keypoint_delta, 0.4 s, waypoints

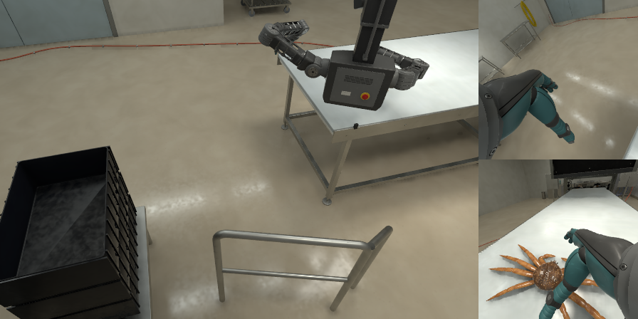R 1001 1145 2224, -13 79 59, 96 -4 28, 96, tips 15 -36 106, 21 130 107, 4 130 108, -13 130 104. L 325 1040 2086, 6 99 8, 98 -4 -22, 96, tips 15 12 123, 21 -106 124, 4 -106 125, -13 -107 122. Base. Camera 2171, 0 71 70, 100 0 0

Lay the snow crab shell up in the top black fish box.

R525536508505490521510498498t500500500i500500500m500500499r500500500 L500500500 B500500500
